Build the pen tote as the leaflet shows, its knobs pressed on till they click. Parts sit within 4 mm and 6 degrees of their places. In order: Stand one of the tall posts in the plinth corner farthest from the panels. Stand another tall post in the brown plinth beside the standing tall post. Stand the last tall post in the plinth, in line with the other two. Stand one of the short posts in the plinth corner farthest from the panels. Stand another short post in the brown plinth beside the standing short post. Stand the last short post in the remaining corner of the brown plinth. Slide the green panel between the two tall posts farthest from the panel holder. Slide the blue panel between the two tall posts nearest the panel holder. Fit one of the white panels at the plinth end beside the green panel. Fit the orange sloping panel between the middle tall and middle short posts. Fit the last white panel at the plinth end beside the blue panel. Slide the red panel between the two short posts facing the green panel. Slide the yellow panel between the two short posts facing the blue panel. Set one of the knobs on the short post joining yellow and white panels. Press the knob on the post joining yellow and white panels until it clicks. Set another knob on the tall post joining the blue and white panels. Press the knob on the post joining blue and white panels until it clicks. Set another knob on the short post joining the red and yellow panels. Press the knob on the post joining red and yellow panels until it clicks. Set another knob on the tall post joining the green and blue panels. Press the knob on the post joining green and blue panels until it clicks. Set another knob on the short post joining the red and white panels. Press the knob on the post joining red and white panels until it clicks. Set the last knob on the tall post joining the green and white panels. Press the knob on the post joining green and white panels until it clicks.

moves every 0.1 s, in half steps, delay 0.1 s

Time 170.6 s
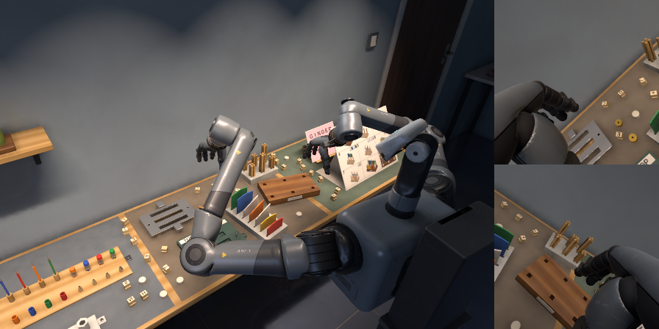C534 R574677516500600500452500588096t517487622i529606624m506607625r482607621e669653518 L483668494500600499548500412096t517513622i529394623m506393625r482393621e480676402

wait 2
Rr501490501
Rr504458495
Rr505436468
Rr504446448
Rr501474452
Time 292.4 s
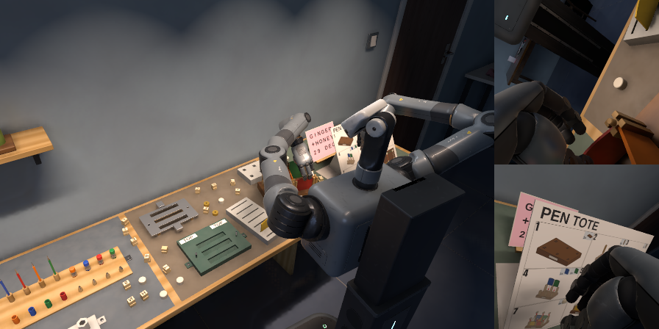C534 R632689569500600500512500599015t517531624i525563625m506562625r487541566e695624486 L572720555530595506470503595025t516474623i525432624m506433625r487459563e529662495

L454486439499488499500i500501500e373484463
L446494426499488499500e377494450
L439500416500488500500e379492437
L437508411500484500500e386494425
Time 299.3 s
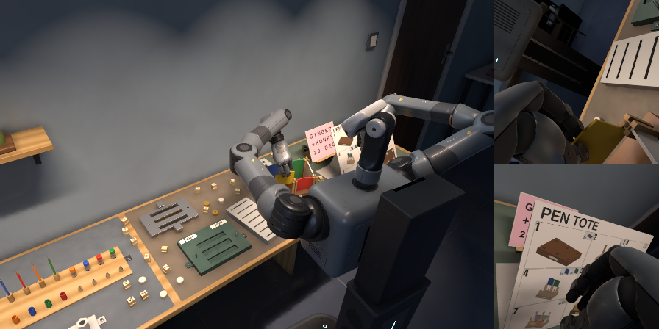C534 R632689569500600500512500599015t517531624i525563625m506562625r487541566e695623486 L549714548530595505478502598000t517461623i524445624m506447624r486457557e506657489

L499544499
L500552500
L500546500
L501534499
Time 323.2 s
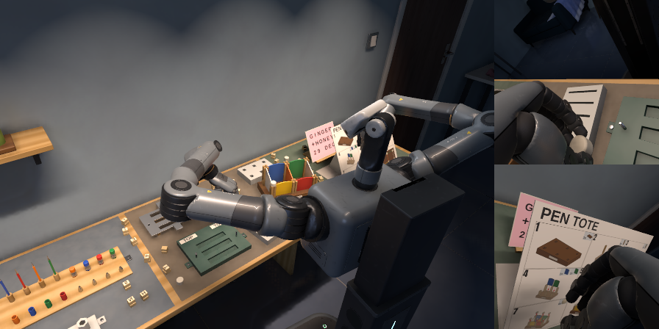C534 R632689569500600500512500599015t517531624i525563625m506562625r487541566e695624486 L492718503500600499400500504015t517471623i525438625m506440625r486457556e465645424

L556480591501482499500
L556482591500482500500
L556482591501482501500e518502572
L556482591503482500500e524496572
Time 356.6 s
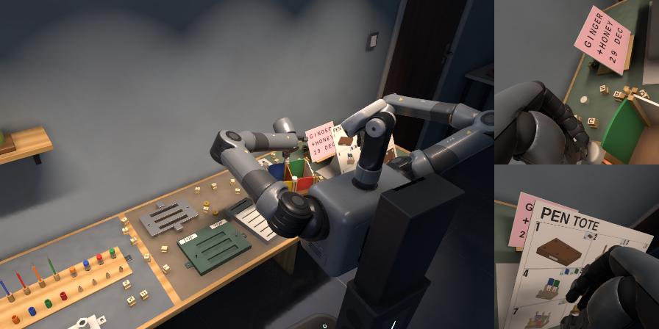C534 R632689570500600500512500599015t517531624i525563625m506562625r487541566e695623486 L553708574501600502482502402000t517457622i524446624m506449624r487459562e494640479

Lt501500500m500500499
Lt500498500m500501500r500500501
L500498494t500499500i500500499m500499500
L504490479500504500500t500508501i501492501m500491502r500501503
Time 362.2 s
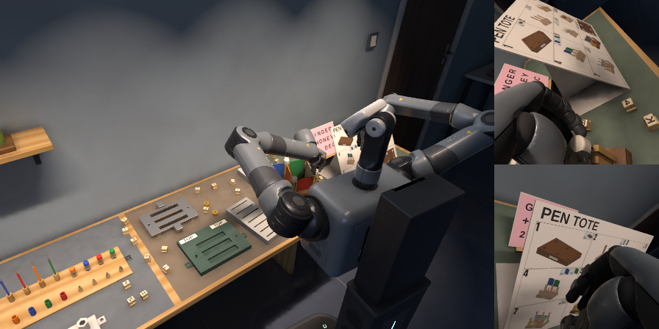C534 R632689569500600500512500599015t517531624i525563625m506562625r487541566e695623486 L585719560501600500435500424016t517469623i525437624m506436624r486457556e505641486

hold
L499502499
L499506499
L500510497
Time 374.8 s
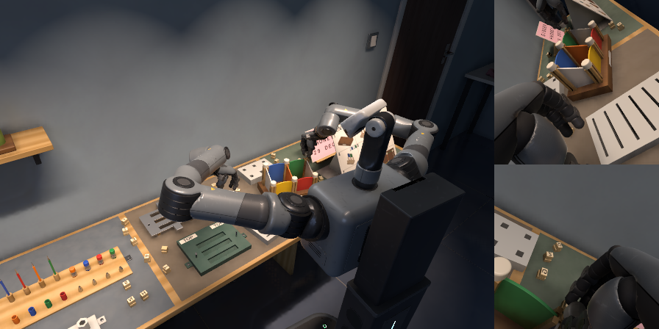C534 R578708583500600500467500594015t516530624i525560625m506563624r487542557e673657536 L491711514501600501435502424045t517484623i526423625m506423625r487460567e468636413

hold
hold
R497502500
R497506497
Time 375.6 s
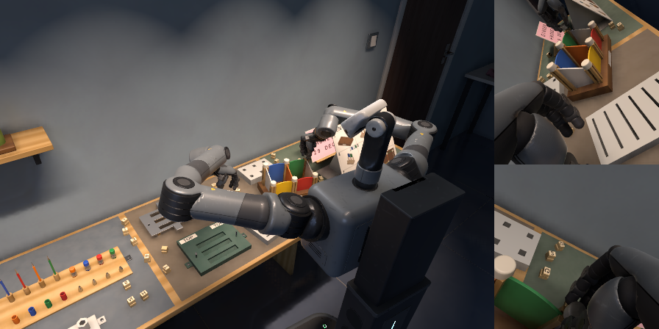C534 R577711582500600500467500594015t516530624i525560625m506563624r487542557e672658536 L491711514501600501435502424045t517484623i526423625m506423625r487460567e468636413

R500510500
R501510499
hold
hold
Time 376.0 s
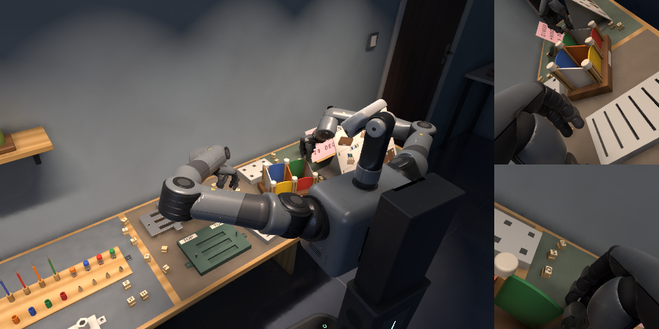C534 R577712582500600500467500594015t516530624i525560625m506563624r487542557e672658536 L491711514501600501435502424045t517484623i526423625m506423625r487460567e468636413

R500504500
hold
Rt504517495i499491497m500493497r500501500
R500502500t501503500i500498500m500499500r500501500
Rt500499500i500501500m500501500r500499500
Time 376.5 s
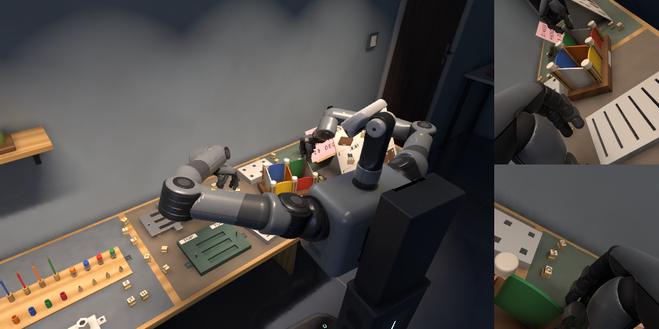C534 R577712582500600500467500594015t517530624i525560625m506563624r487542557e672659536 L491711514501600501435502424045t517484623i526423625m506423625r487460567e468636413

R500500500t499499500i500501500m500502500r500499500
Rt500499499i500502499
R500498500t500498500i500502500m500502500
R500496500t500496500i501508500m500505500r500500503
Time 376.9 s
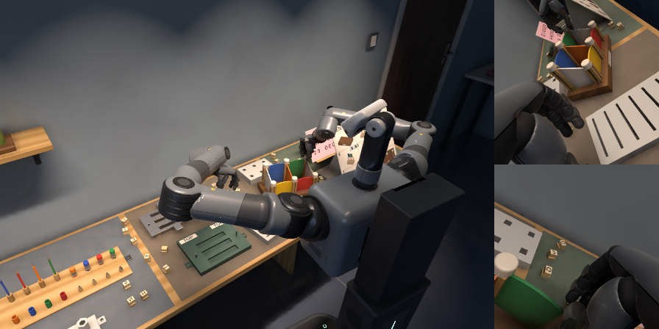C534 R577712582500600500467500594020t516527624i525563625m506565624r487541557e672658536 L491711514501600501435502424045t517484623i526423625m506423625r487460567e468636413

R500492500t501497500i501507500m500505500r500499505
R503490500t501499499i500504499m500503500r500499505
R504484501t501500499m500499500r500499506
R506480500t500501500i500499500r500500505
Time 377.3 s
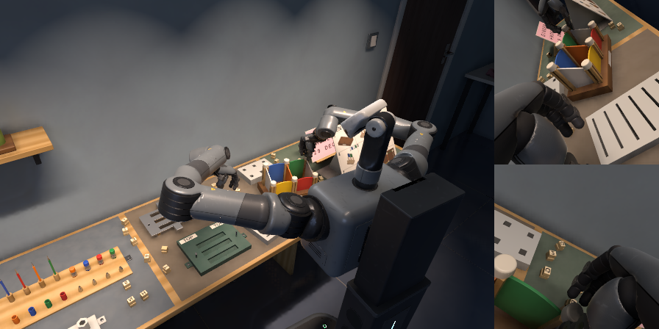C534 R577711582500600500467500594028t517525623i526569625m506570624r487540562e672658536 L491711514501600501435502424045t517484623i526423625m506423625r487460567e468636413

R508480500r500500504
R508486500
R504492501
hold
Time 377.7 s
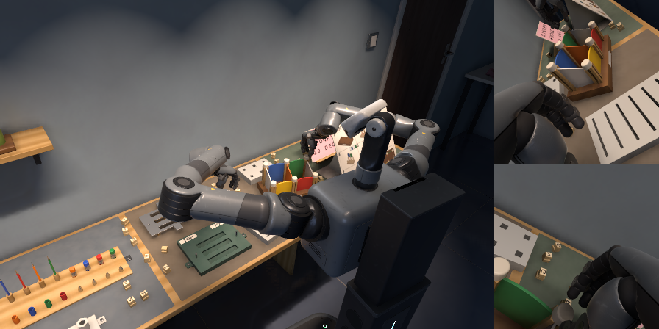C534 R579707582500600500467500594026t517525624i525568625m506568624r487540566e673656535 L491711514501600501435502424045t517484623i526423625m506423625r487460567e468636413

hold
hold
Rt500504500i500495500m500496500
R501502499t500505500i499494500
Rm500496500
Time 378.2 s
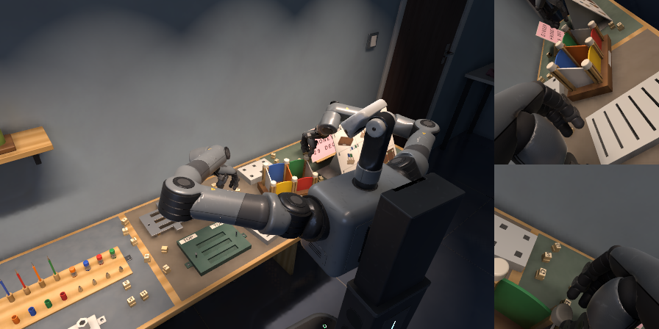C534 R578707583500600500467500594023t517527624i525566625m506566624r487540566e673656535 L491711514501600501435502424045t517484623i526423625m506423625r487460567e468636413

R500502500t500504500i499494500m500496500
R500504500t500504500i499494500m500496500
R500506500t500504500i499494500m500496500
R501506499t500504500i499494499m500495500
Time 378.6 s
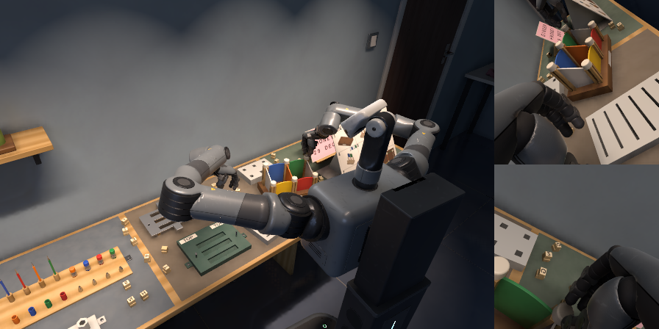C534 R579708583500600500467500594011t517532624i525559625m506562624r487540566e673656535 L491711514501600501435502424045t517484623i526423625m506423625r487460567e468636413

R501508499t500504500i499494499m500495500
R500510500t500504500m500495500
R499512499t500505500i500501500m500495500
R501516499500500500500t500501500m500495500
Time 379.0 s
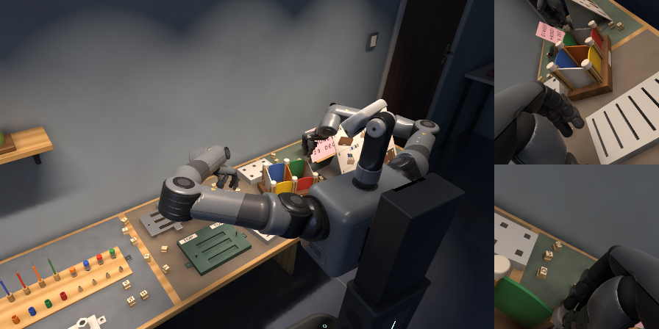C534 R578709583500600500467500594002t517536624i524553624m506556624r487540566e673657535 L491711514501600501435502424045t517484623i526423625m506423625r487460567e468636413

R501522499t500503499i500498500m500499500
R501526499t501506498i500496499m500498499r500500499
R501530499r500500498
R501536499
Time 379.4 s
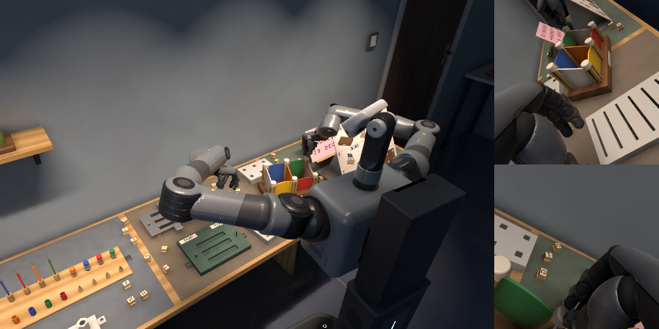C534 R578709583499600502467498594001t517537624i524554625m506554625r487540566e674657535 L491711514501600502435502424045t517484623i526423625m506423625r487460567e468636413

R499502504500500500500r500500498
hold
Rm500499499
Rt500504499i500496499m500499499r500500499
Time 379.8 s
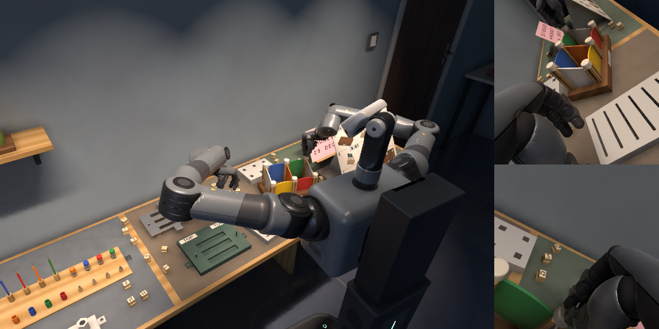C534 R578708583498600502467498594000t517541623i524553624m506553624r487540564e674657535 L491711514501600501435502424045t517484623i526423625m506423625r487460567e468636413

Rt501505498m500499499
Rt501506498i500495499m500498499r500501498
Rt501507498
R501492501t501508497i500494498m500497499
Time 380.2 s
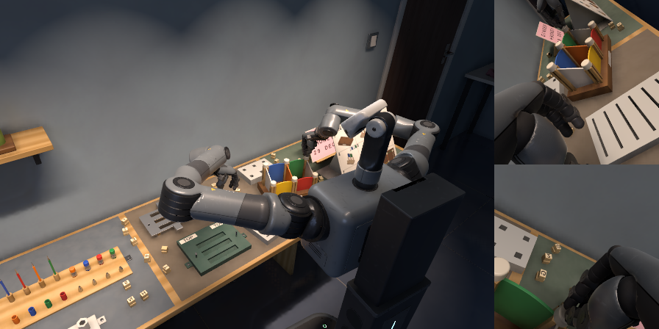C534 R578708583498600502467498594000t517541622i524552625m506552623r487541562e674657535 L491711514501600501435502424045t517484623i526423625m506423625r487460567e468636413

R501478501t501509497r500500499
R500476500t502510496i499493497m500497498r500500499
Rt502511496m500497498
Rt502512496i499492497m500496498r500500499
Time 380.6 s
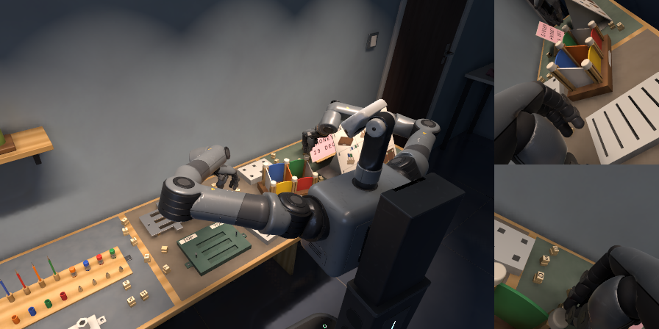C534 R578705583499600502467498594000t517542622i524552624m506551622r487541561e674656535 L491711514501600501435502424045t517484623i526423625m506423625r487460567e468636413

Rt502513495r500500499
hold
R500488500t502506497i500497498m500501500
R500474500t501490501i501511501m500514502r500499503
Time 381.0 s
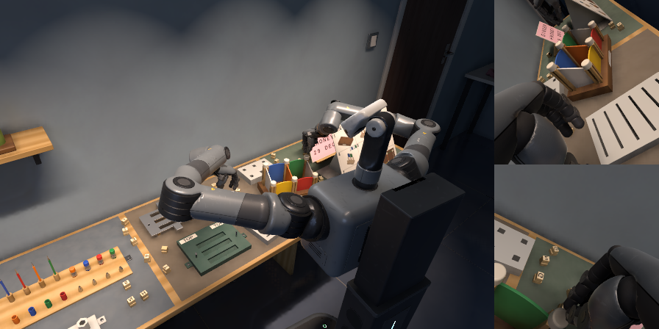C534 R578705583499600502467498594000t516543622i524552625m506550623r487541560e674656535 L491711514501600501435502424045t517484623i526423625m506423625r487460567e468636413

R503460500t500475502i502522501m500521502r500500506
R508450500t500474502i502518501m500524502r500500506
R528438500i502517500r500500504
R551428500i501508499m500508500
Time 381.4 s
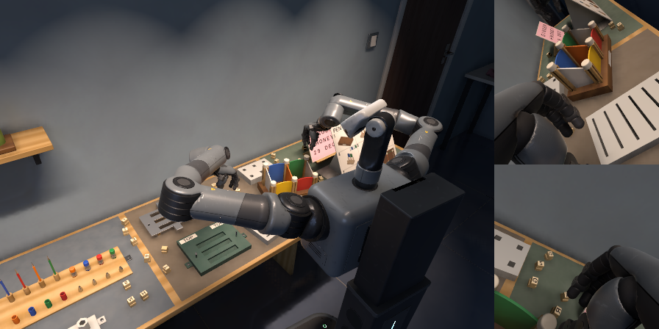C534 R579696583498600502467498594034t517521624i526571626m506572625r487541566e674653534 L491711514501600501435502424045t517484623i526423625m506423625r487460567e468636413

R569424496
R579426495499500499500
R581436496
R579446497
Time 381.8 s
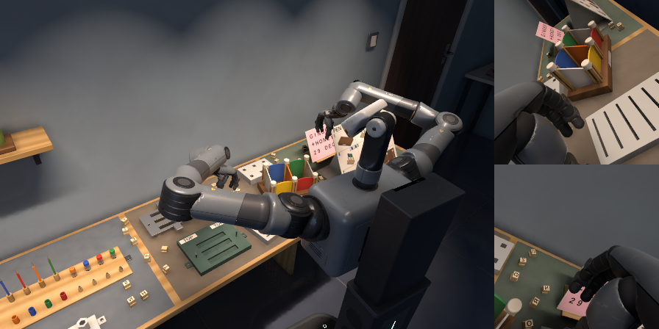C534 R595680582499600502467498594044t517516624i526577625m506577625r487540567e684644524 L491711514501600501435502424045t517484623i526423625m506423625r487460567e468636413

R565470497
R545494497
R524506499
hold
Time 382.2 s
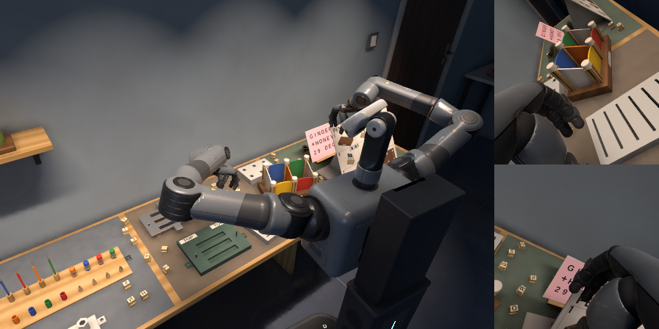C534 R607675582499600502467498594044t517516624i526577625m506577625r487540567e691635511 L491711514501600501435502424045t517484623i526423625m506423625r487460567e468636413

hold
hold
hold
hold
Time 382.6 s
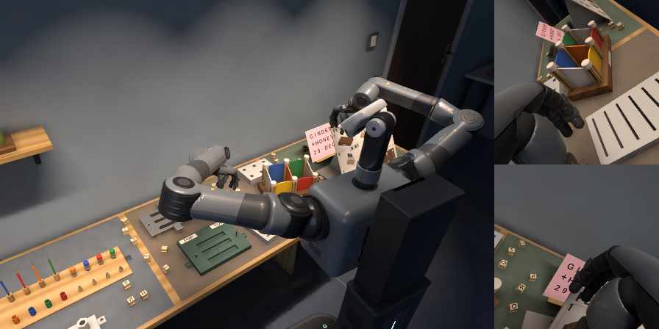C534 R607675582499600501467498594044t517516624i526577625m506577625r487540567e691634510 L491711514501600501435502424045t517484623i526423625m506423625r487460567e468636413

hold
hold
hold
hold
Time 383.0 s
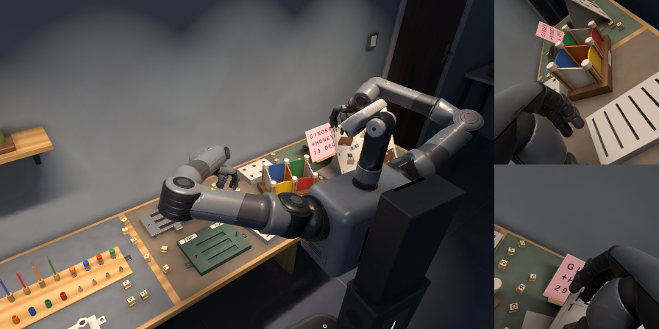C534 R607675582499600501467498594044t517516624i526577625m506577625r487540567e691634510 L491711514501600501435502424045t517484623i526423625m506423625r487460567e468636413

hold
hold
hold
hold
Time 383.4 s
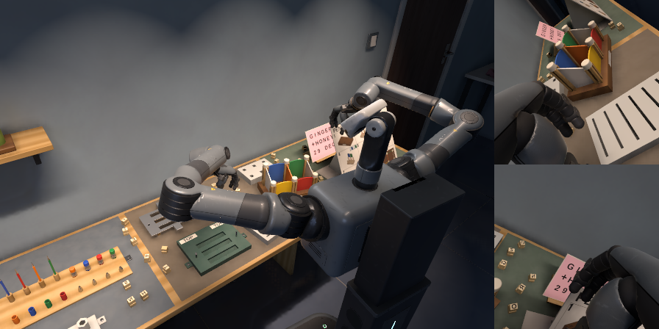C534 R607675582499600501467498594044t517516624i526577625m506577625r487540567e691634510 L491711514501600501435502424045t517484623i526423625m506423625r487460567e468636413

done
